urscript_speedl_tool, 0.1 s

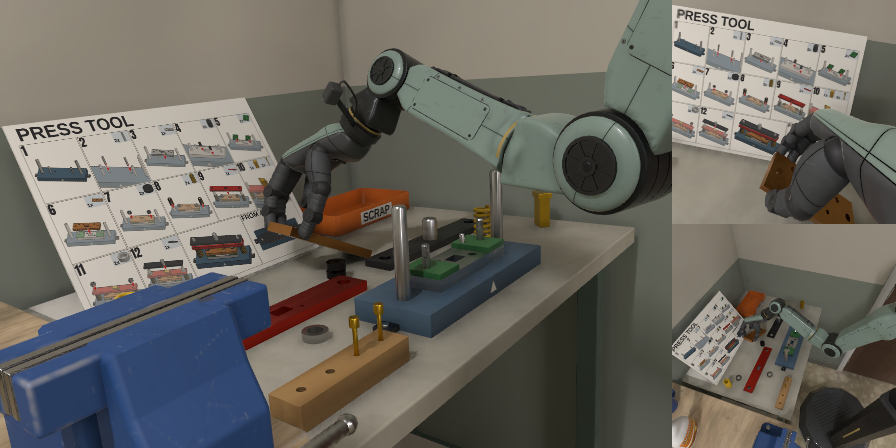R -86 222 913, -35 89 -28, -64 0 77, 52, tips 19 20 149, 31 91 150, 8 91 150, -13 51 68. Base. Camera 306, -2 24 97, 100 8 0

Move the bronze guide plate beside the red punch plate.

speedl(in_tool([-0.002, -0.019, -0.017, 0.10, 0.11, -0.13]), a=5)
rq_move(173)
set_thumb([0.000, 0.000, 0.000])
set_index([0.000, 0.000, 0.000])
set_middle([0.000, 0.000, 0.000])
set_ring([0.000, 0.000, 0.000])
set_base([0.000, 0.000, 0.00])
